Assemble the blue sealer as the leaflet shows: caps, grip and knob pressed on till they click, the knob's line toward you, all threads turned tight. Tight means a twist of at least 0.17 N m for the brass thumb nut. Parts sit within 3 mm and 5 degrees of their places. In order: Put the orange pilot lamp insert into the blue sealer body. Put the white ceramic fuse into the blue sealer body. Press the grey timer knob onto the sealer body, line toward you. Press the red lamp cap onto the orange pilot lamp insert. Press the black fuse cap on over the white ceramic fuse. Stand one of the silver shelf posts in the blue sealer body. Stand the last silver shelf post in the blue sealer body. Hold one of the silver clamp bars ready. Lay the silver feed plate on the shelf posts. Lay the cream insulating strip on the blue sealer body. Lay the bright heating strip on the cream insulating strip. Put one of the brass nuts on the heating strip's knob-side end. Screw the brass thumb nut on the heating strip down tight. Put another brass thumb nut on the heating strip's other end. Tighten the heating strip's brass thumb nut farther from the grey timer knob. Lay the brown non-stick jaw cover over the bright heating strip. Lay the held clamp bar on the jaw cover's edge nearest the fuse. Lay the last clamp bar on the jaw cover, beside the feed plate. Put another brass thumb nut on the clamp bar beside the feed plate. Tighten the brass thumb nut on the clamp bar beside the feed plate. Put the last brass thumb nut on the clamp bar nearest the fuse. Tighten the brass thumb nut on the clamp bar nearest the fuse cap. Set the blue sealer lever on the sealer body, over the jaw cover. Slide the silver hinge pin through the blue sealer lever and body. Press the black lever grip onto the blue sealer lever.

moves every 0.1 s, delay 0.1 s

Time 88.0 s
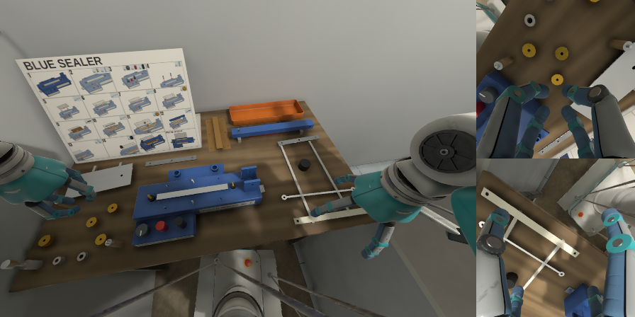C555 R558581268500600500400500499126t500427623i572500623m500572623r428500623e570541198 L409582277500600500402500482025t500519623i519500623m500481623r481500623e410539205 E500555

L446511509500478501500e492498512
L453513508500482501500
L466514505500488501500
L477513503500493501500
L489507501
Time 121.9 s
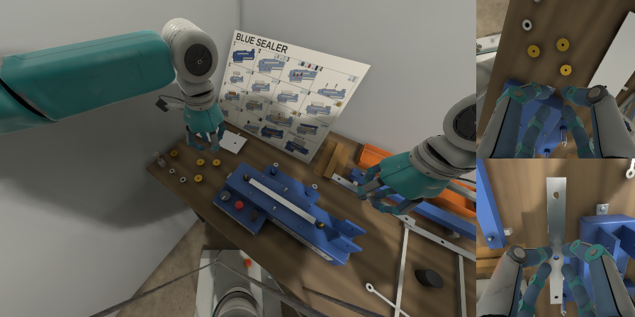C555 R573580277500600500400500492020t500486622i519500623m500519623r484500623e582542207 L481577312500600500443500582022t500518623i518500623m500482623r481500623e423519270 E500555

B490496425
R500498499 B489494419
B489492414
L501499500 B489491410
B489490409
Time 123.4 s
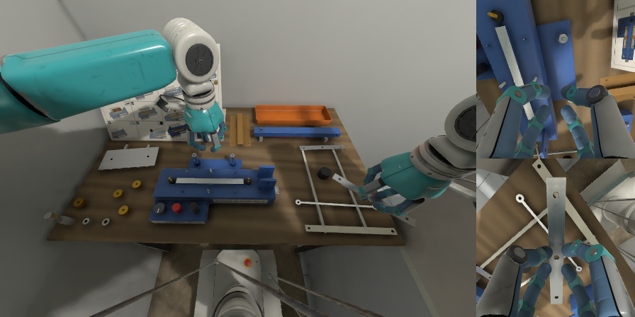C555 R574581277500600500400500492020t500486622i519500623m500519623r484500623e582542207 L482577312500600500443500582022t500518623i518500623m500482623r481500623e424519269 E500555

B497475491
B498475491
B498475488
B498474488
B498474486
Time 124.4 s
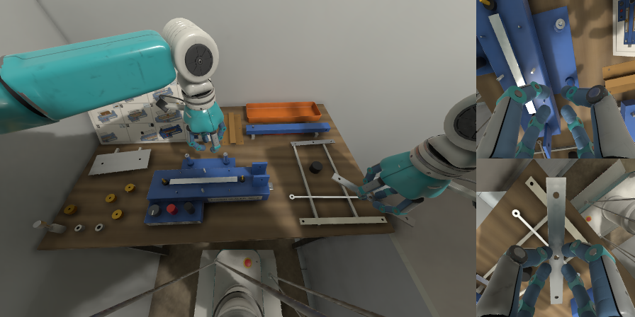C555 R573580277500600500400500492020t500486622i519500623m500519623r484500623e582542207 L482577312500600500443500582022t500518623i518500623m500482623r481500623e424519269 E500555

B498471475
B498471475
B499470474
B499470473
B499469476
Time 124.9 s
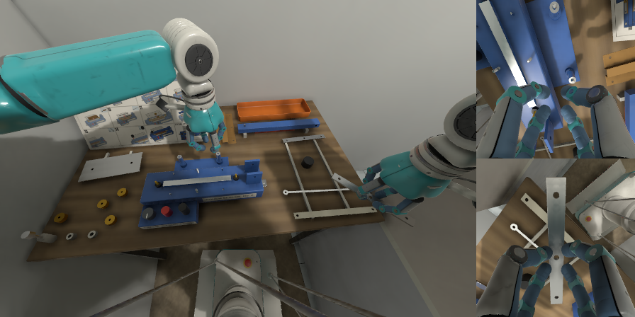C555 R573580277500600500400500492020t500486622i519500623m500519623r484500623e582542207 L482577312500600500443500582022t500518623i518500623m500482623r481500623e424519270 E500555

B499469474
B500468473
B500467473
R501499499 B501467476
B502466474
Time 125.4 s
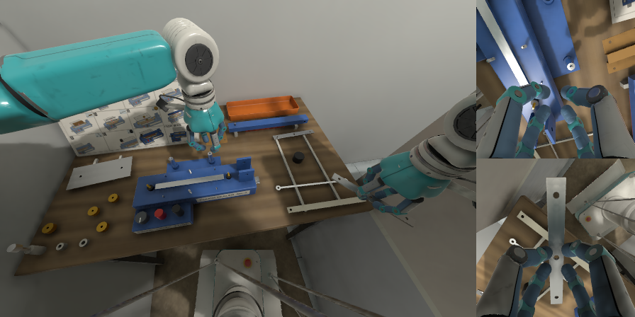C555 R573580277500600500400500492020t500486622i519500623m500519623r484500623e582542206 L481577312500600499443500582022t500518623i518500623m500482623r481500623e424519270 E500555

B502466478
B502465482
B503465479
B504464481
B504464489
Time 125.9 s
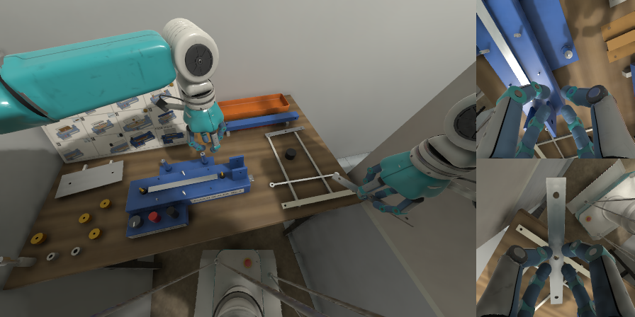C555 R574580277500600500400500492020t500486622i519500623m500519623r484500623e582542207 L481577312500600500443500582022t500518623i518500623m500482623r481500623e424519269 E500555

B504463494
B504463493
hold
R500498499 B504463498
hold
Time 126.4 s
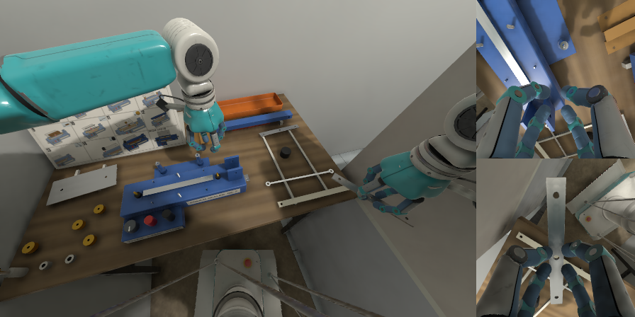C555 R574581277500600500400500492020t500486622i519500623m500519623r484500623e582542207 L482577312500600500443500582022t500518623i518500623m500482623r481500623e424519269 E500555

B504462499
B504462497
B503462494
B503462493
B503462490
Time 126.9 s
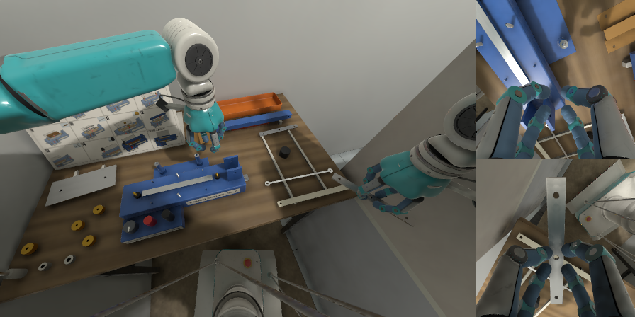C555 R573580277500600500400500492020t500486622i519500623m500519623r484500623e582542207 L482577312500600499443500582022t500518623i518500623m500482623r481500623e424519269 E500555

B503462490
B503462488
B503462488
B504461489
B504461490
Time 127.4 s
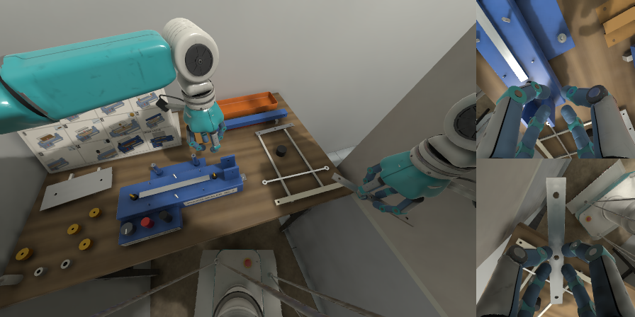C555 R573580277500600500400500492020t500486622i519500623m500519623r484500623e582542206 L481577312500600499443500582022t500518623i518500623m500482623r481500623e424519270 E500555

B504460496
B503460499
B503460498
hold
hold
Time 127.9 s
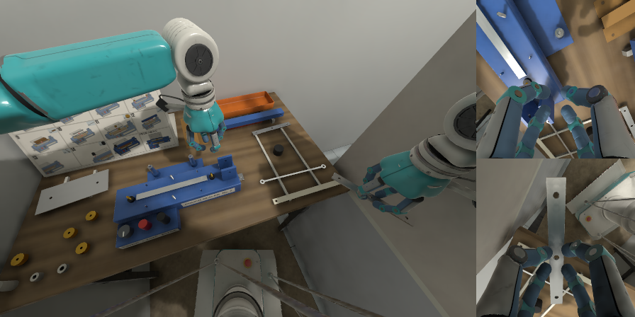C555 R573580277500600500400500492020t500486622i519500623m500519623r484500623e582542207 L481577312500600499443500582022t500518623i518500623m500482623r481500623e424519269 E500555

hold
hold
B500500500
hold
hold
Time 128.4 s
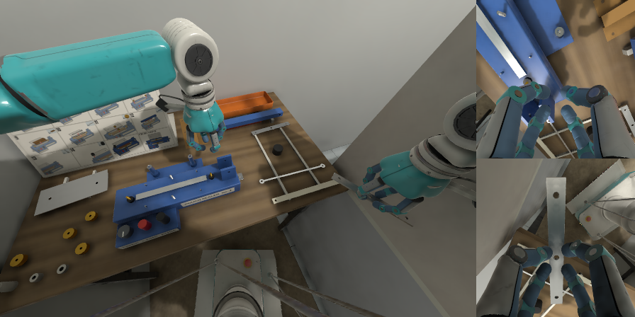C555 R574581277500600500400500492020t500486622i519500623m500519623r484500623e582542207 L482577312500600499443500582022t500518623i518500623m500482623r481500623e424519269 E500555

hold
hold
hold
hold
hold
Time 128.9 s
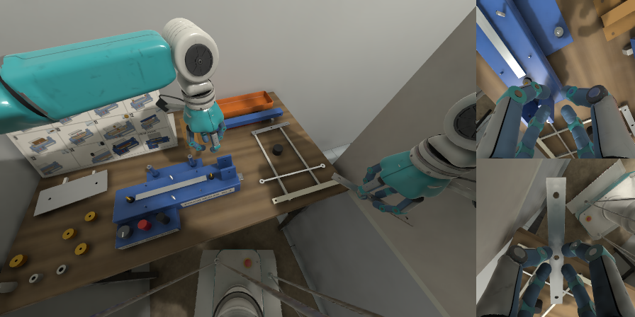C555 R573580277500600500400500492020t500486622i519500623m500519623r484500623e582542207 L481577312500600500443500582022t500518623i518500623m500482623r481500623e424519269 E500555

hold
hold
hold
hold
hold
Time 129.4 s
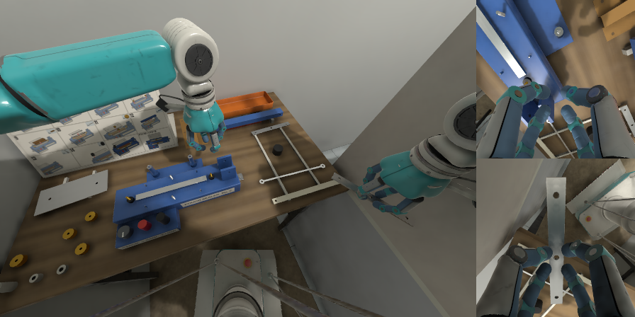C555 R573580277500600500400500492020t500486622i519500623m500519623r484500623e582542207 L481577312500600499443500582022t500518623i518500623m500482623r481500623e424519269 E500555

hold
hold
R489498499 L500487499
R476498499 L500476499
R463498500 L500472500
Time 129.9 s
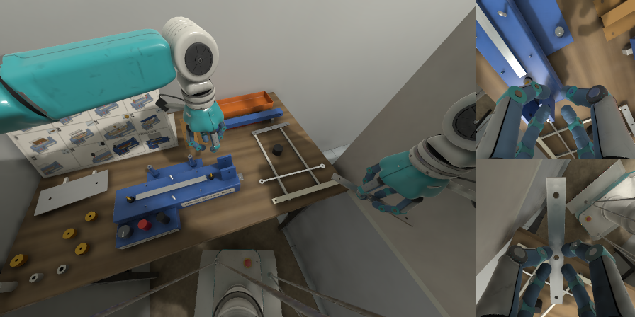C555 R572580277500600500400500492020t500486622i519500623m500519623r484500623e581542207 L481575312499600499443500582022t500518623i518500623m500482623r481500623e423518270 E500555

R456498500 L499475500
R454498500e473501506 L499484500
R456498500
R465498500
R475498500
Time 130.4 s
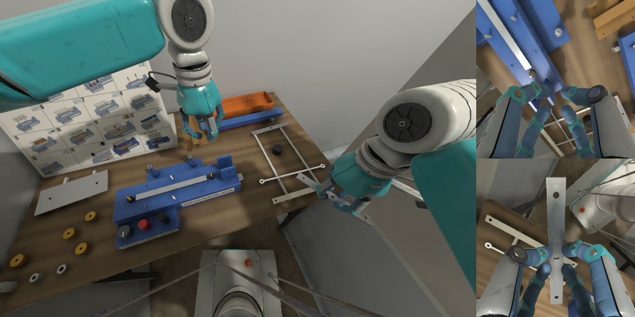C555 R550580277500600500400500492020t500486622i519500623m500519623r484500623e569542210 L481565312500600500443500582022t500518623i518500623m500482623r481500623e422516272 E500555

R487498500
hold
hold
R500499499
hold
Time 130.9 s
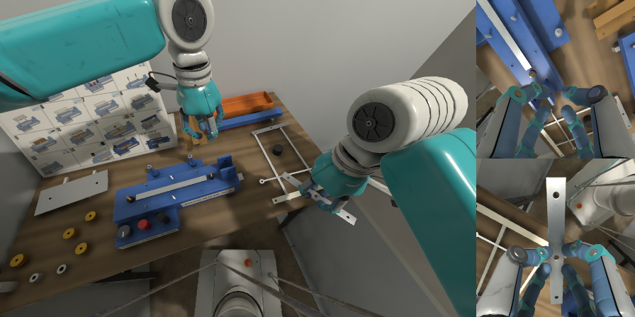C555 R543580278500600500400500492020t500486622i519500623m500519623r484500623e566542211 L481566312500600500443500582022t500518623i518500623m500482623r481500623e422516272 E500555

hold
hold
R500499499
hold
hold
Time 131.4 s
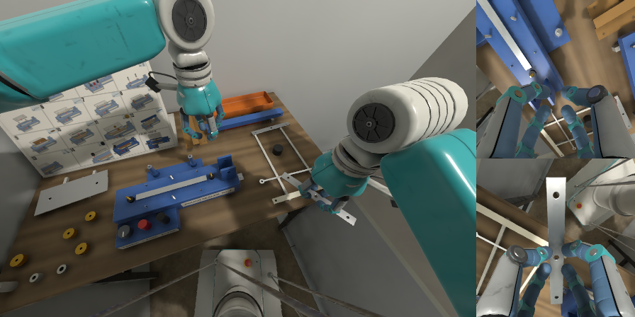C555 R543580278500600500400500492020t500486622i519500623m500519623r484500623e566542211 L481566312500600500443500582022t500518623i518500623m500482623r481500623e422516272 E500555

B499500501
B497500509
B494500524
B489500541
B485501553
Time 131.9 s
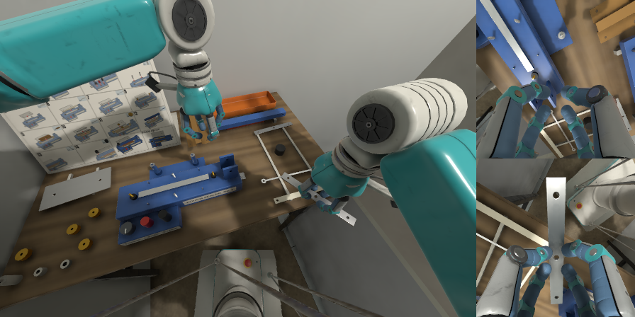C555 R543580277500600500400500492020t500486622i519500623m500519623r484500623e566542210 L481566312500600499443500582022t500518623i518500623m500482623r481500623e422516271 E500555

L499498498 B484503561
B484504566
R499499501 B484505569
B486506564
B489508553
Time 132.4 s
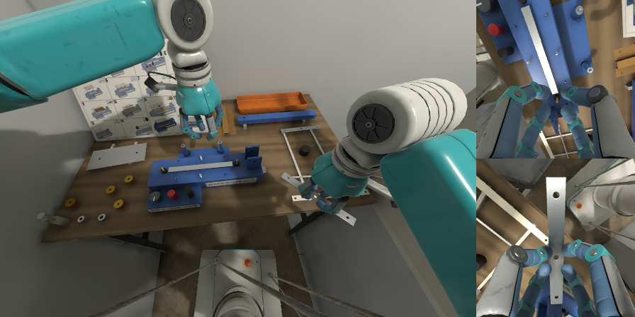C555 R543580278500600500400500492020t500486622i519500623m500519623r484500623e566542211 L481566312500600500443500582022t500518623i518500623m500482623r481500623e421516270 E500555

B493509538
B497510521
B500510503
R502499499 L502499500 B500511487
B499511473
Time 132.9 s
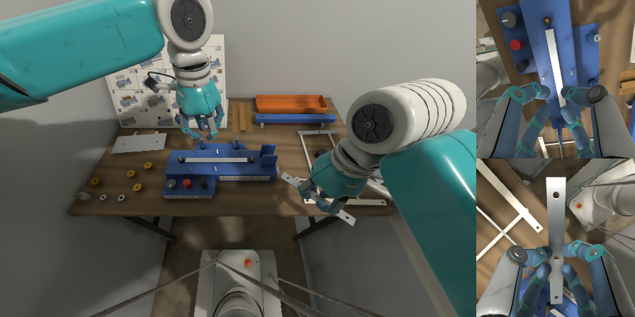C555 R543580277500600500400500492020t500486622i519500623m500519623r484500623e566542210 L481566312500600499443500582022t500518623i518500623m500482623r481500623e422516272 E500555

L501498498 B500510462
R500498499 B500509455
B500508444
L501499500 B501507437
B501506434
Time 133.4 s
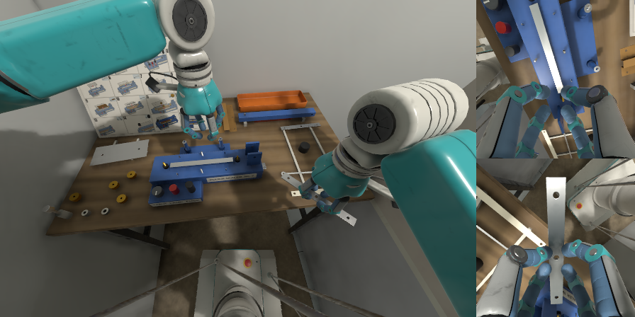C555 R543580277500600500400500492020t500486622i519500623m500519623r484500623e566542210 L481566312500600499443500582022t500518623i518500623m500482623r481500623e422516272 E500555

R500499499 L500499500 B501503429
R501499500 B501502424
L501499500 B501500419
B501498417
B502495416
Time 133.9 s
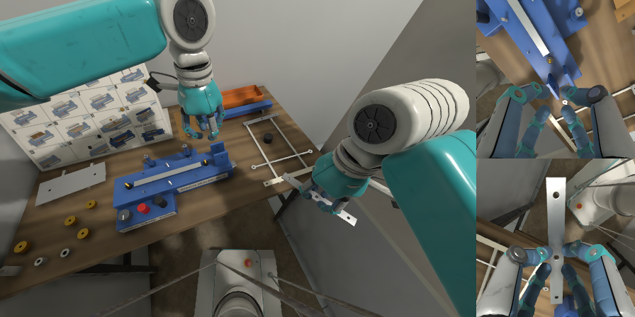C555 R543580277500600500400500492020t500486622i519500623m500519623r484500623e566542211 L482566312500600500443500582022t500518623i518500623m500482623r481500623e422516272 E500555

B502493416
R501499500 B502492417
B502489419
B502487425
B501485430
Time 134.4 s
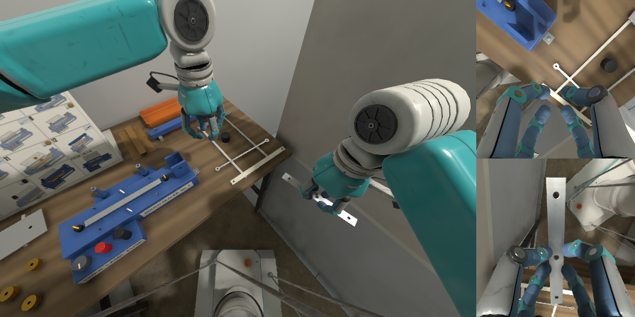C555 R544580277500600500400500492020t500486622i519500623m500519623r484500623e566542211 L482566312500600500443500582022t500518623i518500623m500482623r481500623e422516272 E500555

B502483435
B502481442
B502479451
B501477459
B500476466
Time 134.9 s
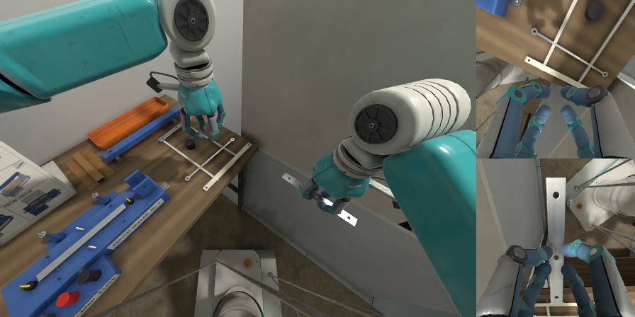C555 R543580277500600500400500492020t500486622i519500623m500519623r484500623e566542210 L482566312499600499443500582022t500518623i518500623m500482623r481500623e422516272 E500555

B500474473
L500498499 B500474478
R500499500 B499473489
hold
L499498498
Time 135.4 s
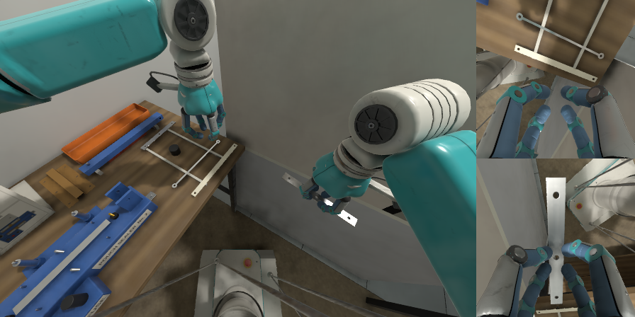C555 R543580277500600500400500492020t500486622i519500623m500519623r484500623e566542210 L482566312500600499443500582022t500518623i518500623m500482623r481500623e422516272 E500555

R499498499
hold
hold
hold
hold
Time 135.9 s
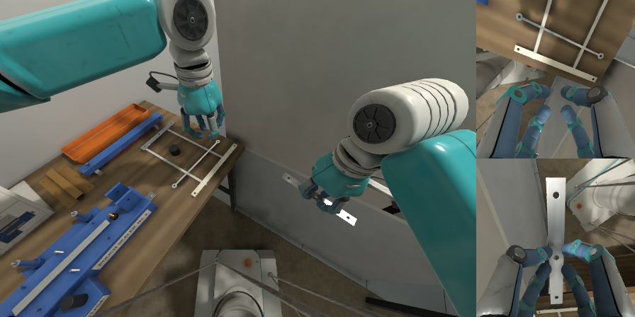C555 R543580277500600500400500492020t500486622i519500623m500519623r484500623e566542210 L482566312500600499443500582022t500518623i518500623m500482623r481500623e422516272 E500555

hold
hold
hold
L489500490500505500500t500509500i509500500m500491500r492500500 B500500500
L477500479500510500500t500517500i517500500m500483500r483500500
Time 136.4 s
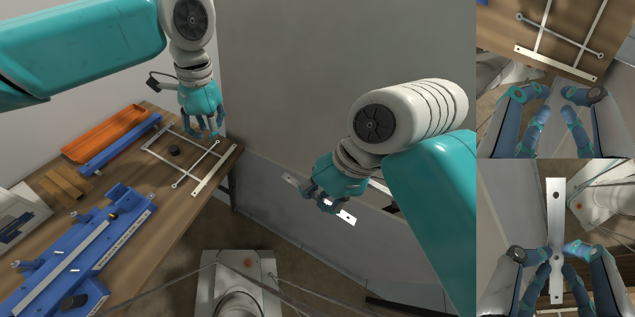C555 R543580277500600500400500492020t500486622i519500623m500519623r484500623e566542210 L482566312500600499443500582022t500518623i518500623m500482623r481500623e422516272 E500555

L465502469500514500500t500524500i524500500m500476500r476500500
L457503462500517500500t500526500i527500500m500473500r473500500
L453504457499519500500t500527500i529500500m500472500r472500499
L451505456499520500500t500527500i529500500m500471500r472500499
L451506457499520500500t500521499i524500499m500476499r476500499
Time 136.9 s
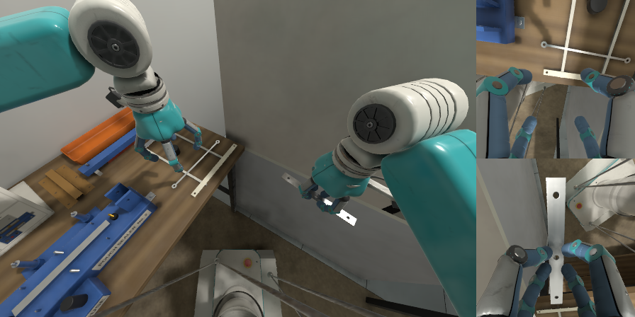C555 R543580277500600500400500492020t500486622i519500623m500519623r484500623e566542211 L460568293499600500470500595095t500555624i553500624m500447624r447500624e394517258 E500555

L450507456500519500500t500513499m500485499e448487461
L450507456500519500500t500506499e451482458
L451507456499519500500i502500500
L451508457499518500500
L450509456500518500500
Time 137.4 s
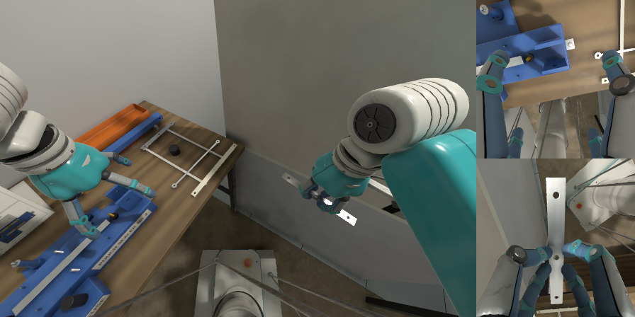C555 R543580278500600500400500492020t500486622i519500623m500519623r484500623e566542211 L434572269500600500506500600126t500573623i573500623m500427623r427500623e368505237 E500555

L450509456500519500500t500500501
L451510456499519500500
L451510456499518500500
L451511456500518500500t500499500
L451511456500518500500
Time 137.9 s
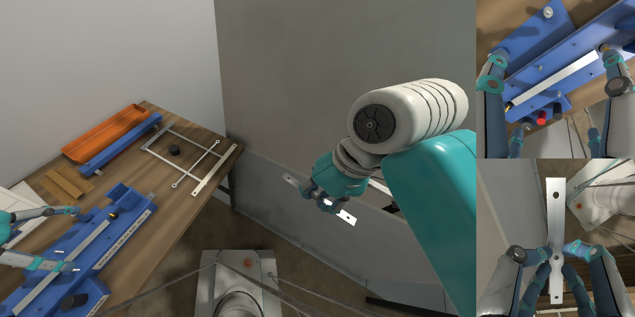C555 R543580277500600500400500492020t500486622i519500623m500519623r484500623e566542211 L410577248500600500536501593126t500573623i573500623m500427623r427500623e356486221 E500555

L451512456500519500500
L451512456499519499500
L451513456499519499500
L451513456500518500500
L452514456500518500500
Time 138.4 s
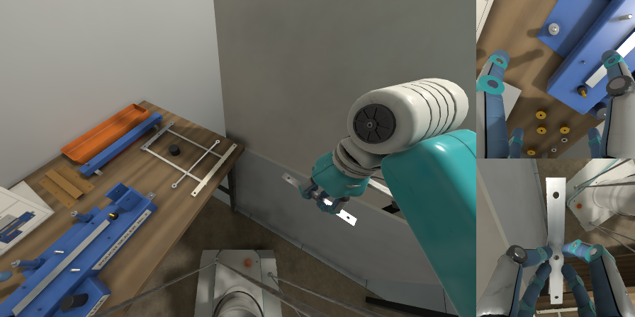C555 R543580277500600500400500492020t500486622i519500623m500519623r484500623e566542211 L382585223500600500568500573126t500572623i573500623m500427623r427500623e352466209 E500555

L453515457500519500500
L453516457500519500500
L456516460500518500500
L461514464500517500500
L470511472500513500500
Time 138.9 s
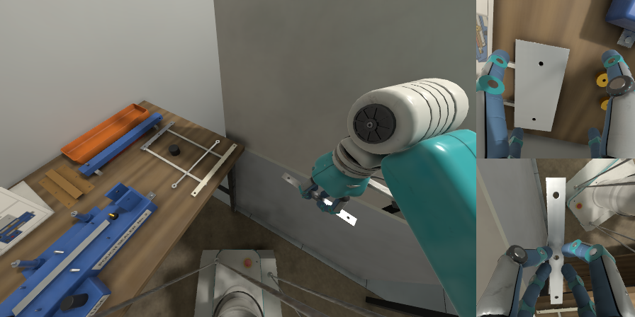C555 R543580277500600500400500492020t500486622i519500623m500519623r484500623e566542211 L359593203500600500587500549126t500572623i573500623m500427623r427500623e353468202 E500555

L479507480499509500500
L489503490
hold
hold
hold
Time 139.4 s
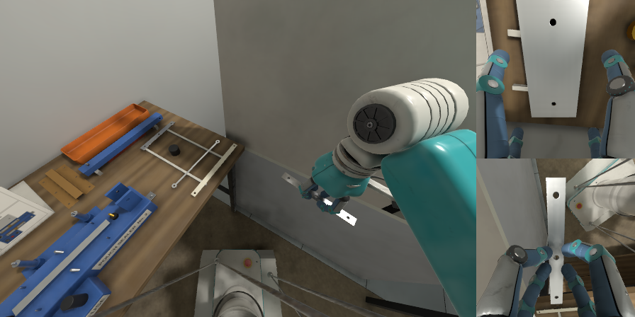C555 R543580277500600500400500492020t500486622i519500623m500519623r484500623e566542211 L349597194500600499593500536126t500572623i573500623m500427623r427500623e354471195 E500555

L499505502501500501500
L499511504
L500516504
L500518503
L500516501
